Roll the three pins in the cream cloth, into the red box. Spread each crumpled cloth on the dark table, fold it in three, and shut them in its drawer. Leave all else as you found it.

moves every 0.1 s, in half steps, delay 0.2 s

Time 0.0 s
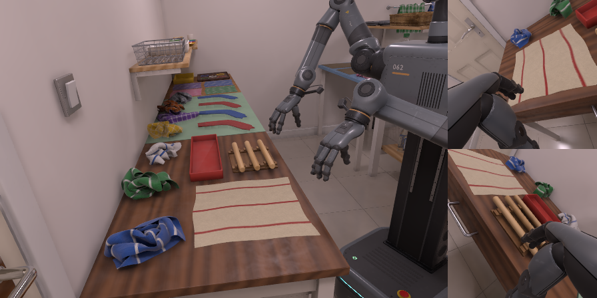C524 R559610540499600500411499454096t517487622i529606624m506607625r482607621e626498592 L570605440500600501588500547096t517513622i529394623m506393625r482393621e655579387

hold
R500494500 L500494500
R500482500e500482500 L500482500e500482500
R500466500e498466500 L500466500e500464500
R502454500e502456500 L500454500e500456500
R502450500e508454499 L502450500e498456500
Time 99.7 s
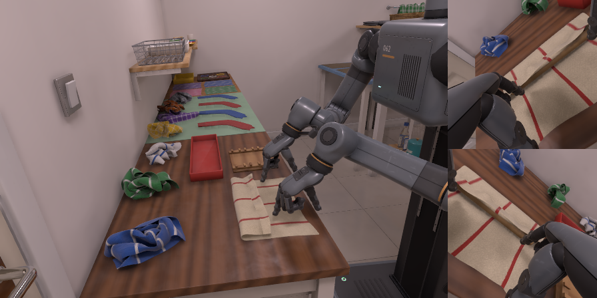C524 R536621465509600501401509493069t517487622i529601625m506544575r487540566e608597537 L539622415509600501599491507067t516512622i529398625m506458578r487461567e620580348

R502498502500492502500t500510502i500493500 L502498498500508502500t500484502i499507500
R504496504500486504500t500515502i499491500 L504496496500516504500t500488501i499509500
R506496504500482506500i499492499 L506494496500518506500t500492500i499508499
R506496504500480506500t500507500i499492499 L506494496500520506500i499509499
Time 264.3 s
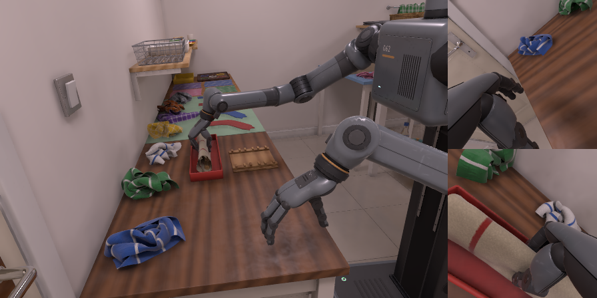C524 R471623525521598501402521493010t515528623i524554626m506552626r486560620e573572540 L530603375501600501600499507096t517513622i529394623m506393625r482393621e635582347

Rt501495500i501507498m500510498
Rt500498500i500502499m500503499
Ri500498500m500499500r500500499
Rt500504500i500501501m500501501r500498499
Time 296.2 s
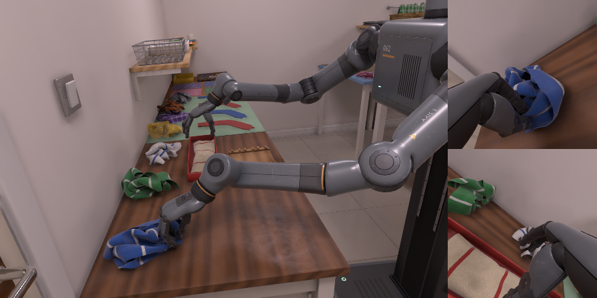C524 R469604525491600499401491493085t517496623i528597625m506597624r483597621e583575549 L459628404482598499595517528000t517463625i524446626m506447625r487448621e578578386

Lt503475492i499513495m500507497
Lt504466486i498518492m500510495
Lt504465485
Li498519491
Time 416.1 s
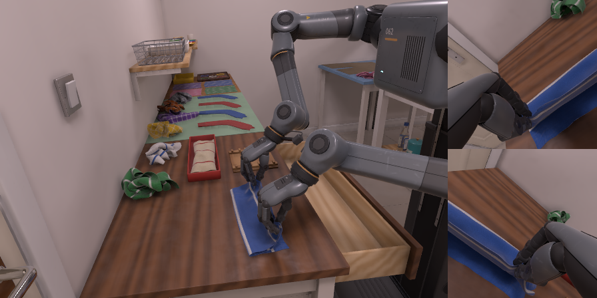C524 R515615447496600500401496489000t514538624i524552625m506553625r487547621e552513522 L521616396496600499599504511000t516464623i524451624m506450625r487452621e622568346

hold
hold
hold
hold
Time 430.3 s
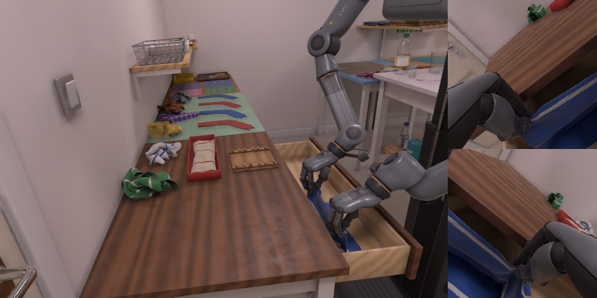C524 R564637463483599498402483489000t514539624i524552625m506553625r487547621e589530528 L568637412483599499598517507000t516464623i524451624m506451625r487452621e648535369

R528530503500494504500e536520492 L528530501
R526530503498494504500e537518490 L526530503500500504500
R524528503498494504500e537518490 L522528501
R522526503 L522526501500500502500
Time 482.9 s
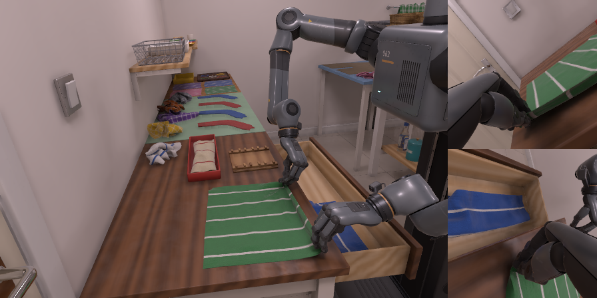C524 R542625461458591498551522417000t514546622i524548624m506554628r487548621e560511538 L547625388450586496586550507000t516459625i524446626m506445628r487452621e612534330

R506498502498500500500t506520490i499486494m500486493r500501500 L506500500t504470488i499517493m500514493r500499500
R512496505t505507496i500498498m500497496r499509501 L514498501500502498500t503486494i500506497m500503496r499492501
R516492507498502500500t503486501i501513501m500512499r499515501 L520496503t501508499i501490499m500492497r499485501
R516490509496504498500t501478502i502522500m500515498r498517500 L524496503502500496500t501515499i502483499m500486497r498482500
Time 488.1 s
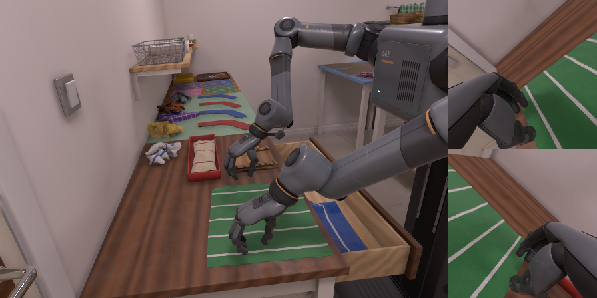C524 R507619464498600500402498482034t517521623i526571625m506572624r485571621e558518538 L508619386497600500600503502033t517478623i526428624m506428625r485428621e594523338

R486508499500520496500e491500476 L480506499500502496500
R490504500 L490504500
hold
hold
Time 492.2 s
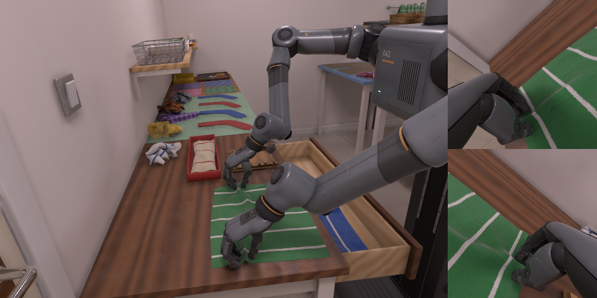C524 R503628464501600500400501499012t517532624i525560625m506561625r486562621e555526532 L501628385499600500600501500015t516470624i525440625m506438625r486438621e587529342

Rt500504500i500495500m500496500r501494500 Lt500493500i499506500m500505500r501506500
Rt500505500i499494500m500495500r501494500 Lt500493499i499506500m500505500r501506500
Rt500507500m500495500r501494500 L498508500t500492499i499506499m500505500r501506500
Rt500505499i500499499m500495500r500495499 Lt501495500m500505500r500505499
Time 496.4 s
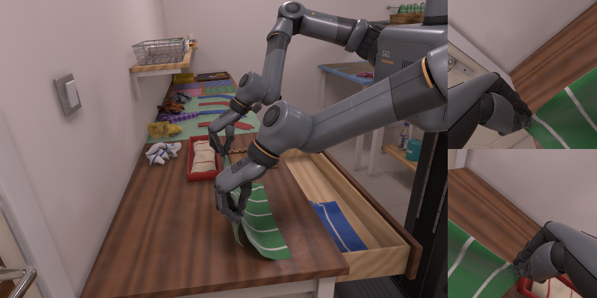C524 R493595464500600500400500494000t516540624i524551625m506552625r487548621e560506535 L499595385500600500600500507000t515461624i524449625m506449625r487452621e594511341

R494452500 L492450500
R494456500e510474498 L492456500
R496462500 L494464500
R498478500 L496478500
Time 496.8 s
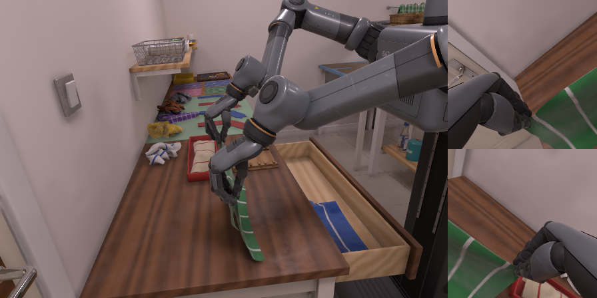C524 R491584463500600500400500493000t516540624i524551625m506552625r487548621e563501535 L497584385500600500600500507000t515461624i524449625m506449625r487452621e596507341

hold
hold
L500500500
hold
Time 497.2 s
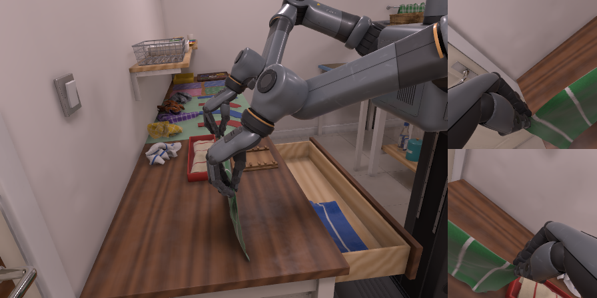C524 R491580463500600500400500493000t516540624i524551625m506552625r487548621e564498535 L496580385500600500600500507000t515461624i524449625m506449625r487452621e597505341

R502500500
hold
hold
hold
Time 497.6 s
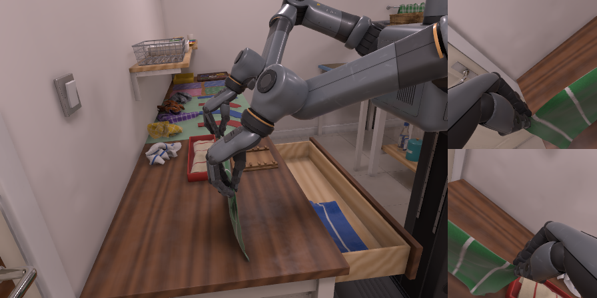C524 R491580463500600500400500493000t516540624i524551625m506552625r487548621e564498535 L496580385500600500600500507000t515461624i524449625m506449625r487452621e597505341

hold
hold
hold
R500498500 L500498500
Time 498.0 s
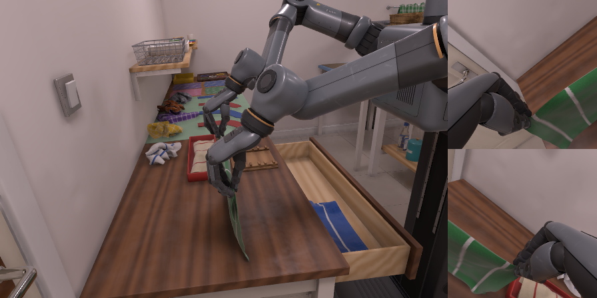C524 R491580463500600500400500493000t516540624i524551625m506552625r487548621e564498535 L496580385500600500600500507000t515461624i524449625m506449625r487452621e597505341

R494490500 L494490500
R486482499 L486482499
R484478499500498502500 L482478499
R484478499 L484480499
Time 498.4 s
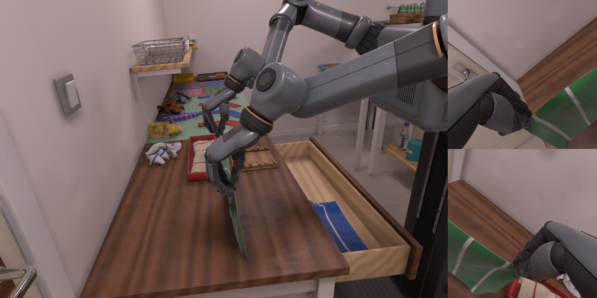C524 R490579463500600500400500494000t516540624i524551625m506552625r487548621e564498535 L495579385500600500600500507000t515461624i524449625m506449625r487452621e596505341

R490486500 L490486500
hold
hold
L502500498498500502500
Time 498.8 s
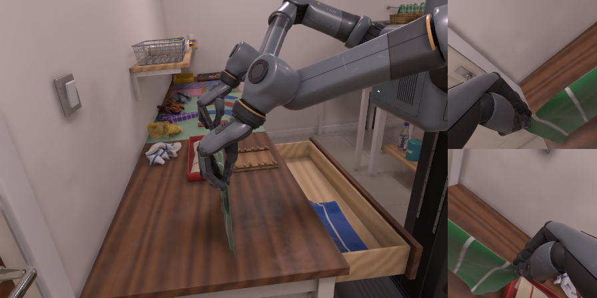C524 R487575463500600500400500493000t516540624i524551625m506552625r487548621e564497535 L493575385500600501600499507000t515461624i524449625m506449625r487452621e595504343

hold
hold
hold
R510502500 L510504502
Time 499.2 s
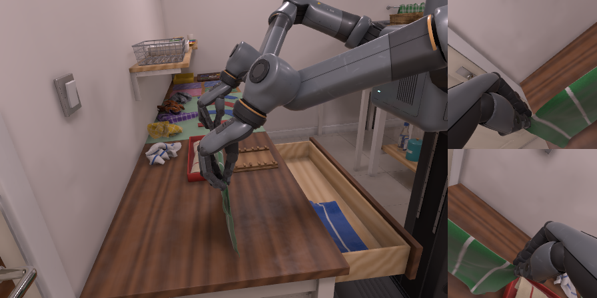C524 R487575463499600500400499493000t516540624i524551625m506552625r487548621e564497535 L493575384500600500600500507000t515461624i524449625m506449625r487452621e595504342

R518506501500500498500 L520508503502500498500
R524512503 L526514501
R526518503 L526518501
R528524503e504500506 L526522503
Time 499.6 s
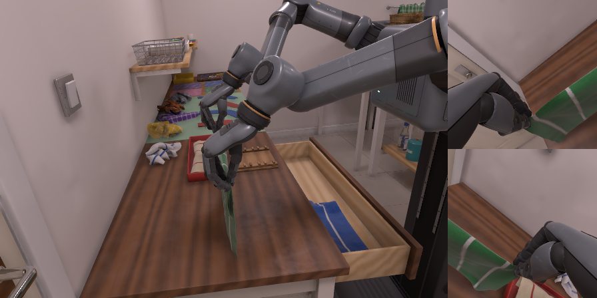C524 R489576463500600500400500492000t516540624i524551625m506552625r487548621e564497535 L495576385500600500600500507000t515461624i524449625m506449625r487452621e596504342

R528526501 L526524503e512500495
R528524501 L528526501
R530526503 L530524503
R532528503 L532528503
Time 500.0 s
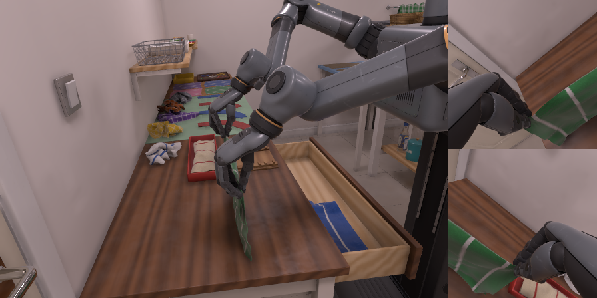C524 R496581464500600500400500493000t516540624i524551625m506552625r487548621e565497537 L501582385501600500600499507000t515461624i524449625m506449625r487452621e599506340

R532530501 L532528503
R532532501 L532530501
R532532501 L532530503
R532530503 L532530501
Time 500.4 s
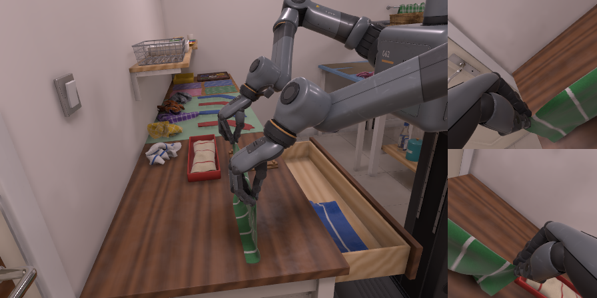C524 R502588464500600500400500493000t516540624i524551625m506552625r487548621e565500539 L508588386500600500600499507000t515461624i524449625m506449625r487452621e602507338

R532528503e498508504 L530530501
R532528503500500498500e498506502 L530530503
R530528501e498510502 L530528503
R528528501500500498500e498512504 L530526501500500498500
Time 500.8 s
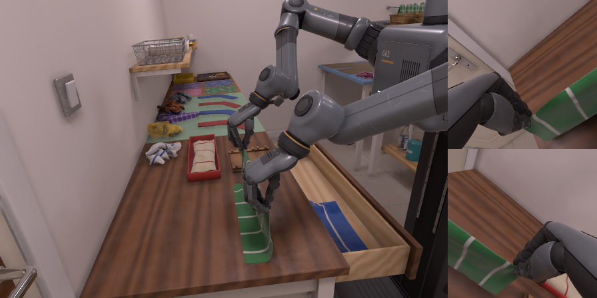C524 R508593465500600500400500493000t516540624i524551625m506552625r487548621e565502541 L514594386501600500600499507000t515461624i524449625m506449625r487452621e605510336

R528526501500500498500 L528524501
R526524503500500496500 L526524503500500496500
R524522503 L522522503
R520518501500500498500 L520520501
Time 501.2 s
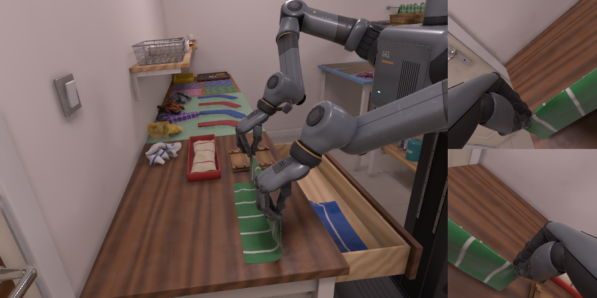C524 R515600465502600500400502493000t516540624i524551625m506552625r487548621e564505541 L521600386502600500600498507000t515461624i524449625m506449625r487452621e608512334

R518516501500500498500 L518516501500500498500
R512510501 L512510501
hold
hold
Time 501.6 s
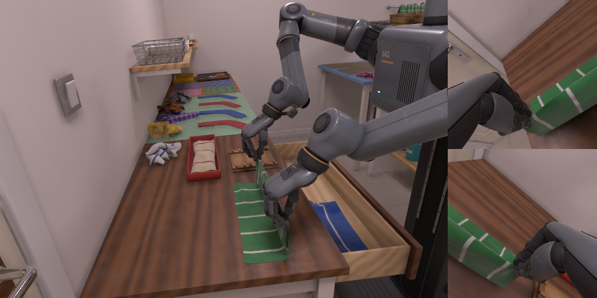C524 R519604465504600501400504493000t516540624i524551625m506552625r487548621e563507542 L525604387504600500600496507000t515461624i524449625m506449625r487452621e609513334

R500500500
hold
hold
hold
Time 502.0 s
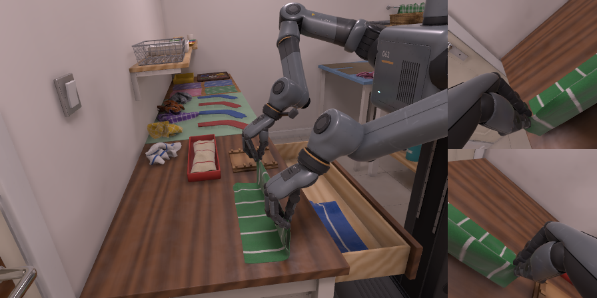C524 R519604465504600501400504492000t516540624i524551625m506552625r487548621e563507542 L525604387504600500600496507000t515461624i524449625m506449625r487452621e609513334

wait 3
R494504500500502498500 L496504500500500498500
R488508499500502494500 L490508500500500496500
R486512499500500492500 L484510499500500494500
R484512499500500494500 L482512499500500492500
R482514499500500494500 L482514499500500492500
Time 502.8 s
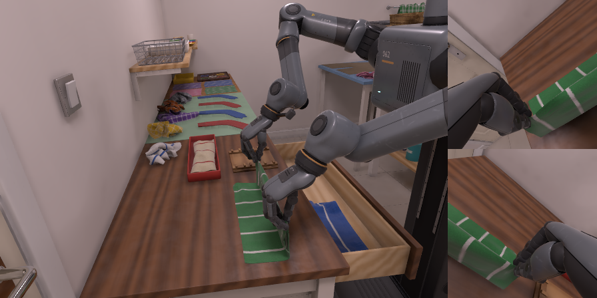C524 R518605465506600501400506493000t516540624i524551625m506552625r487548621e563507541 L524605387506600500600494507000t515461624i524449625m506449625r487452621e607513334

R482514499500500492500e493498486 L484514499500500492500
R480514499500500492500 L484514497500500492500
R480516499500500492500 L482516497500500492500e471494515
R480518499500500492500 L480516499500500492500
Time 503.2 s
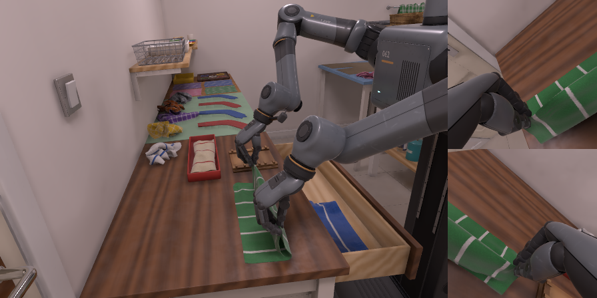C524 R515608465511599501401511493000t516540624i524551625m506552625r487548621e561508539 L521608387511599501599489507000t515461624i524449625m506449625r487452621e601513336

R480518499500500492500 L478516499500498492500
R480518499500500490500 L478518499500500490500
R480518497500500490500 L480518497500500490500
R478518499500500492500 L480518497500500492500
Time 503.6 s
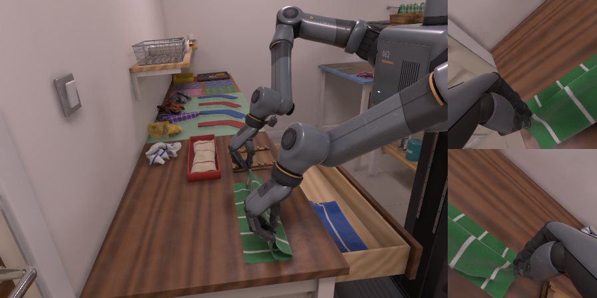C524 R511612465518598501402518493000t516540624i524551625m506552625r487548621e559510535 L516612386517598501598482508000t515461624i524449625m506449625r487452621e595513340

R480518499500500492500 L482520499500500492500
R480518499502500492500 L482520499500500492500
R482520499502500492500 L482518499500500492500
R482520499500500492500 L482518497500500492500
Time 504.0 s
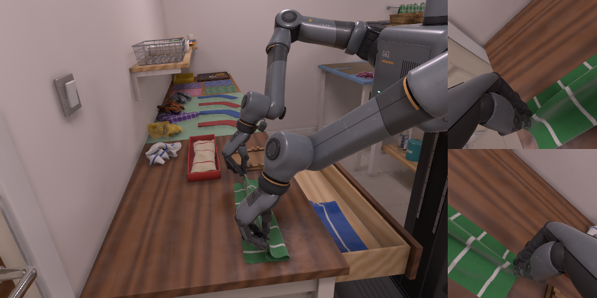C524 R506616464526597501404526493000t516540624i524551625m506552625r487548621e557512532 L512616386525597502596475507000t515461624i524449625m506449625r487452621e589514343

R482518499500500492500e491514480 L482518497500500492500
R484518499500500494500e491512478 L484518499500500492500
R484516499500500494500 L484518499500500494500
R486516499500500494500 L486516499500500494500
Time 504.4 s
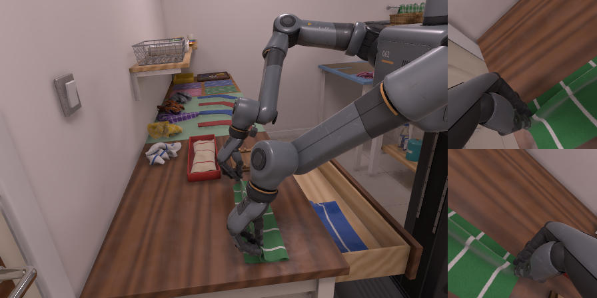C524 R502620464532595502405532493000t516540624i524551625m506552626r487548621e555516527 L508620385531595502595469507000t515461624i524449625m506449625r487452621e583516347

R486514499500500494500 L488514499500500494500
R488514499 L488514499500500494500
R490512500500500496500 L490512500500500496500
L494506500
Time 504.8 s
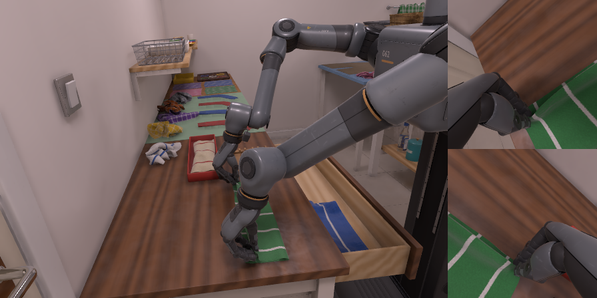C524 R499624464536593502407536493000t516541624i524551625m506552626r487548621e554519524 L505624385536593503593464507000t515461624i524449625m506449625r487452621e578518351

R500502500
hold
L502500500
R500500500
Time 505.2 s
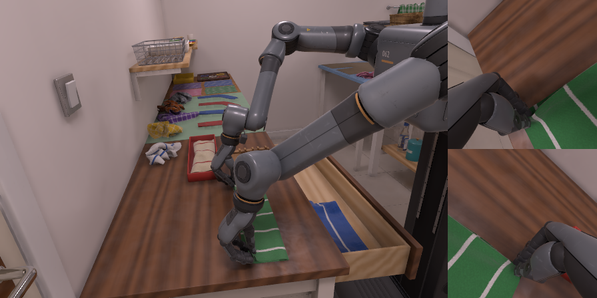C524 R498625464537593502407537493000t516541624i524551625m506552626r487548621e553521523 L504625385537593503593463507000t515461624i524449625m506449625r487452621e577519352

hold
hold
R498500500502500498500 L498500500500500498500
R494502500t504523490i499486494m500494496r500503501 L494502498t504477490i499513494m500505496r500497501
R494502500t502505496i500501499m500505498r499508500 Lt502495496i500498499m500494499r499492500
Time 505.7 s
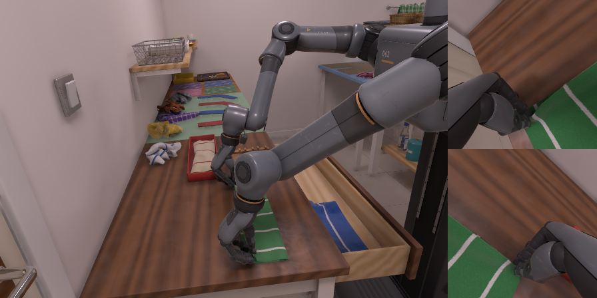C524 R498625464537593502407537493000t516541624i524551625m506552626r487548621e553521523 L504625385537593503593463507000t515461624i524449625m506449625r487452621e577519352

R496500500t501487499i501514500m500510498r498518501 L496500500t502512499i501485500m500488500r498482501
R496498500500500502500t501482500i502517499m500515500 L496498500t502517500i502482500m500485500e496496506
Rt501482501i502516499m500514501r499508499 L496498500500500502500t501517501i502484499m500486500r499492499e496494506
R498498502500500502500t500491501i501508500m500508501r499507499 Lt500508500i501493499m500492500r499493499
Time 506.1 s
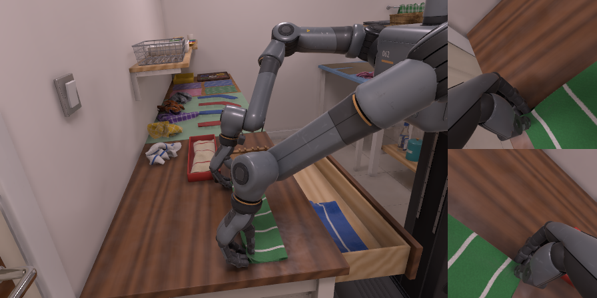C524 R497625464538592503408538494008t517536623i525559625m506560624r486560621e553522522 L503626385538593503592462507008t517465623i525440625m506440624r486439621e576520353

R498498500500500504500t500498500i500502500 L500500500500500504500i500498500m500497500
R500500500500500504500 L500500502500500504500
R500498500500500504500 L500498500500500504500
Li500501500
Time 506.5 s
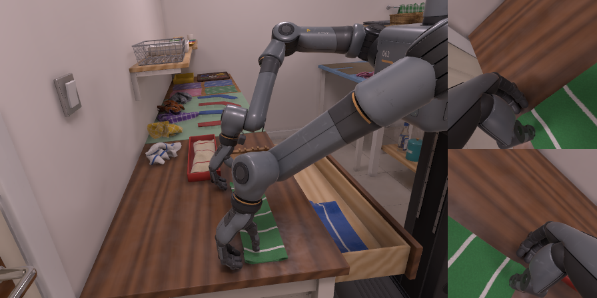C524 R496625464536593503407536494031t517523624i526571625m506570625r485569621e553522522 L502626385536593503593464507031t517477623i526429625m506430624r485430621e576519353

L500498500
hold
hold
R498498500500500506500 L496496500498500506500
R494492500497500512500 L492492500497500512500
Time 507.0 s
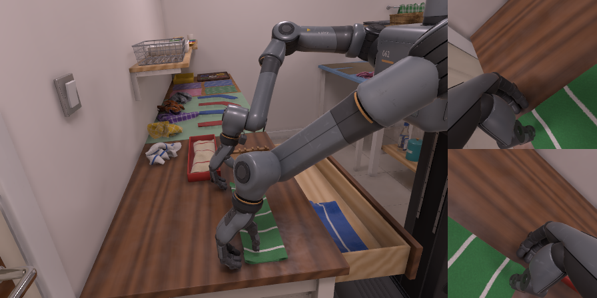C524 R496625464534594503406535494031t517524624i526570625m506570625r485570621e553522522 L502625385535594503594465507031t517477623i526430625m506430624r485430621e576519353

R494488500497500516500 L492488500499500516500
R494484498497500516500e504482506 L492484500499500518500
R494478498499500518500 L494478500499500520500
R492470498499500520500 L494472500499500522500
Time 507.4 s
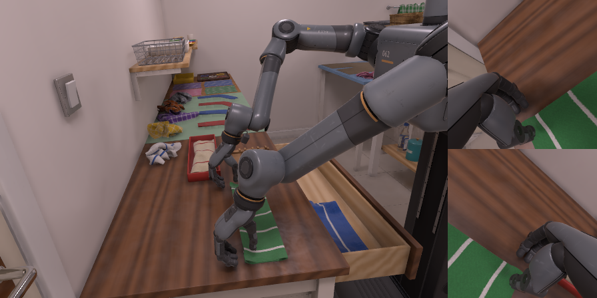C524 R495624464526597502404526493031t517524624i526570625m506570625r485570621e553520524 L500623385526597502596474507031t517477623i526430625m506430624r485430621e578518351

R498468500497500520500 L496468500499500520500
R502466500497500518500 L502466502499500518500
R512466503499500514500 L512466503499500514500
R522468501499500512500 L522470503499500512500
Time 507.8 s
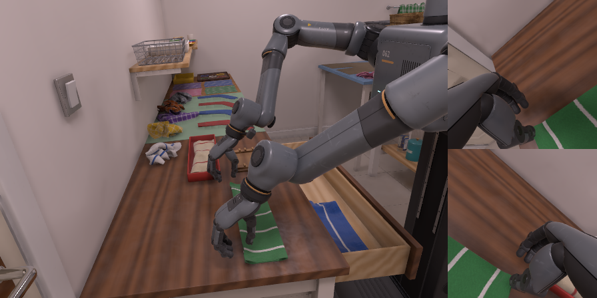C524 R493617463512599501401512493031t517524624i526570625m506570625r485570621e555516527 L499617385511599501599489507031t517477623i526430625m506430624r485430621e583518347

R530478501500500510500 L528478501500500510500
R530488501500500508500e509490518 L530488501500500508500
R530496503500500506500e507494514 L530494503500500506500
R530500501500500506500e507496518 L530498503500500506500
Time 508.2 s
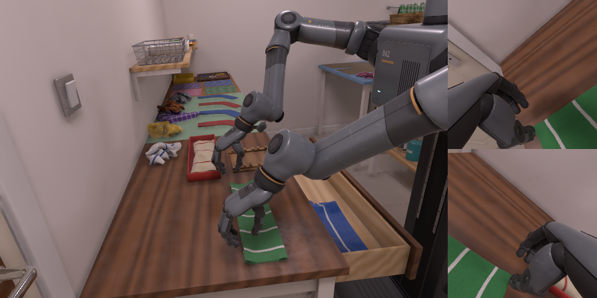C524 R497612464503600500400503493031t517524624i526570625m506570625r485570621e557513533 L503612385503600500600497507031t517477623i526430625m506430624r485430621e590517341

R532500503500500506500e505500516 L530500501500500506500
R532500501500500504500e505500514 L530500501500500504500
R530498501498500502500e505500512 L530500501500500504500
R526498501500500502500 L526500503
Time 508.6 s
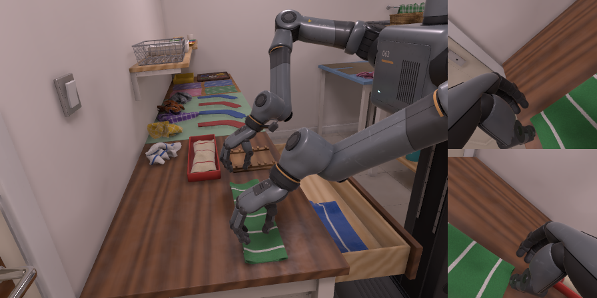C524 R504611464498600500400498493031t517524624i526570625m506570625r485570621e558513536 L510611386498600499600502507031t517477623i526430625m506430624r485430621e596518338

R516500501 L516500503
hold
L500500500
R498500502
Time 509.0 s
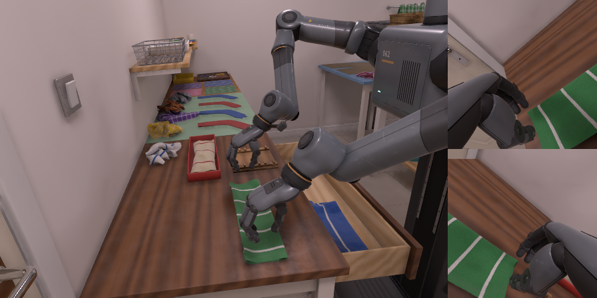C524 R509611464496600500400496493031t517524624i526570625m506570625r485570621e559513538 L514611386496600499600504507031t517477623i526430625m506430624r485430621e600518336

R500500502 L502500500
R508502502 L510504500
R518508503 L518506501
R522512503 L524510501500500502500
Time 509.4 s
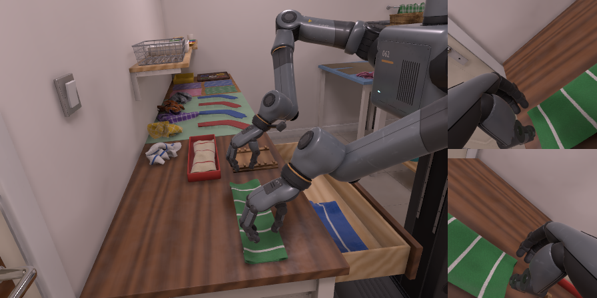C524 R508611465497600500400497493031t517524624i526570625m506570625r485570621e559513538 L514611386497600499600503507031t517477623i526430625m506430624r485430621e600518336

R524514503498498500500 L526514501
R522516505 L526518501
R520518503 L520518501
R514522503e496508496 L514522501e500504498
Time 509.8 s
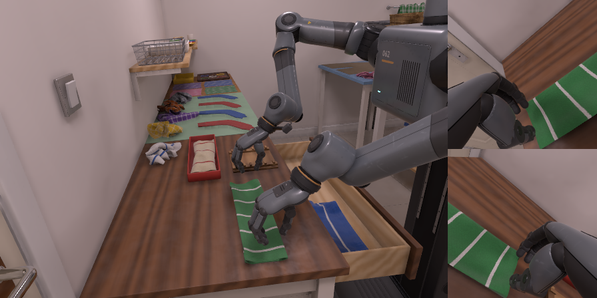C524 R513614465496600499400496492031t517524624i526570625m506570625r485570621e560515539 L519614386496600499600504507031t517477623i526430625m506430624r485430621e602519335

R508524500 L510524500e496508500
R504524500 L508526500e492510502
R506526502 L506528500502500500500e492512502
R506528502 L504528500e492514502
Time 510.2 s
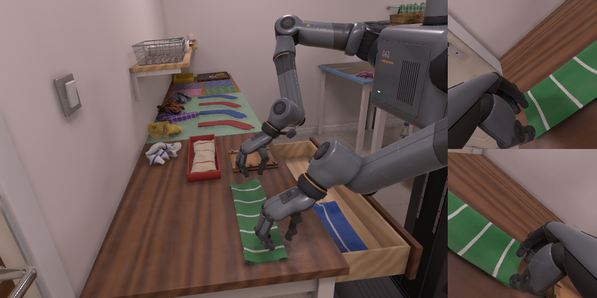C524 R516619466496600499400496492031t517524624i526570625m506570625r485570621e559517539 L522619386496600499600504507031t517477623i526430625m506430624r485430621e602521334

R504528500 L504528500e492516502
R502526500 L502526500e490516504
R500522500 L502522500e490512504
R500512500 L502514500
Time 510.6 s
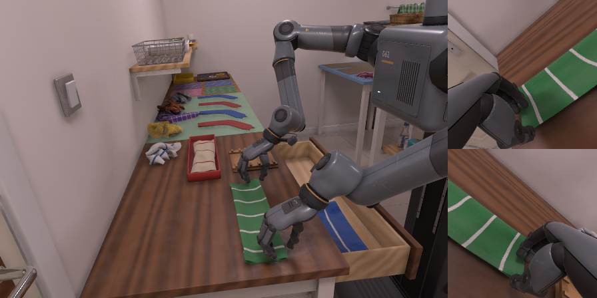C524 R517625466497600499400496492031t517524624i526570625m506570625r485570621e558521539 L523625386496600500600504507031t517477623i526430625m506430624r485430621e600524335

hold
hold
hold
R500500500
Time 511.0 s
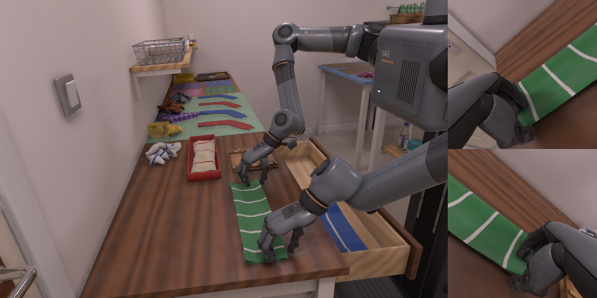C524 R517627466497600499400497492031t517524624i526570625m506570625r485570621e557523538 L524628387496600500600504507031t517477623i526430625m506430624r485430621e599525335

hold
R500502500 L500500500
R500502500 L500502500
R500504500 L500504500
R500504500 L500504500
R500504500 L500504500
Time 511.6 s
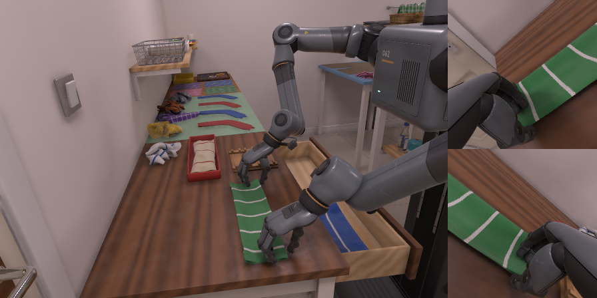C524 R517627466497600499400496492031t517524624i526570625m506570625r485570621e557524538 L524628386496600500600504507031t517477623i526430625m506430624r485430621e599526335

R500504500 L500504500
R500504500 L500504500
R500504500
hold
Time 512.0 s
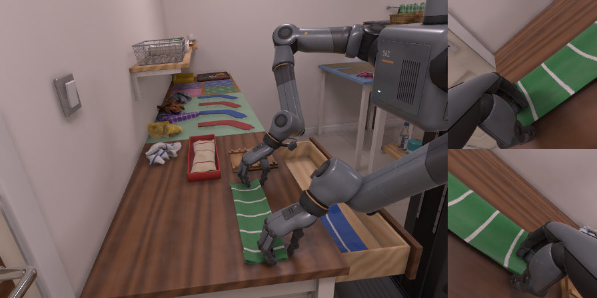C524 R517628466496600499400496492030t517524624i526570625m506570625r485570621e557524538 L524628386496600500600504507031t517477623i526430625m506430624r485430621e599526335

L500504500m500500501
hold
R500506500
Li500499500
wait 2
Rt500506500i500496500m500496500r500496500 L498504500t500496500i500504500m500505500r500504500
R498504500 L496504500
R496504500t500506500i500496500m500496500r500496500 L496504500i500504500m500505500r500504500
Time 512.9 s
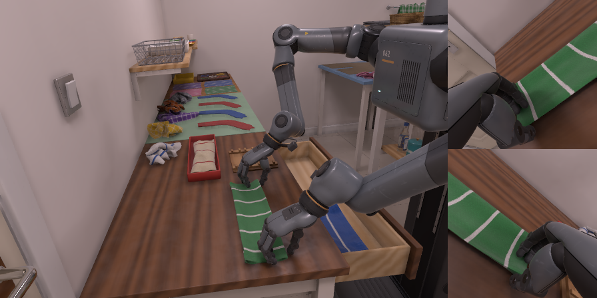C524 R516628466496600499400496492030t517524624i526570624m506569624r485570621e557525538 L523629387495600500600505507030t517477623i526430624m506430625r485430621e599526335

R496506500t500505500i500496500m500496500r500496500 L496504500t500497500i500504500m500505500r500504500
R496506502t500504500i500496500m500496501r500496500 L496504500t500497500i500504500r500504500
R496504502t500504500i500496500m500496501r500496500 L496504498i500505500m500504500r500504500
R496506502t500505500i500496500m500496500r500496500 L496504498t500497500i500505500m500504500r500504500
